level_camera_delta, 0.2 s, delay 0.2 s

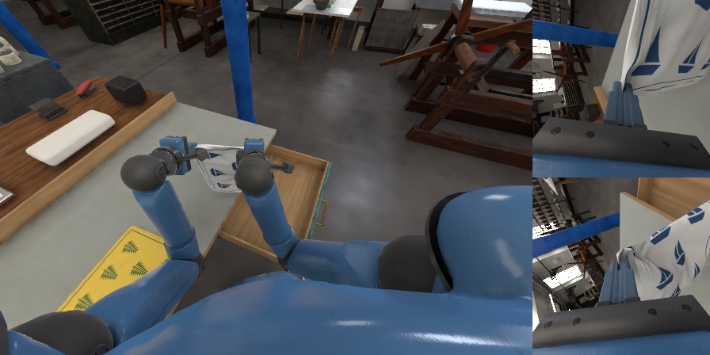R -38 407 394, -7 52 85, -2 85 -53, 2. L -235 406 402, 5 52 85, -2 85 -52, 3. Base. Head -11 55. Camera 1542, 0 82 57, 100 0 0

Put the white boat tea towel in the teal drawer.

R501500500500500500499 L500500500500500500497 B513487376
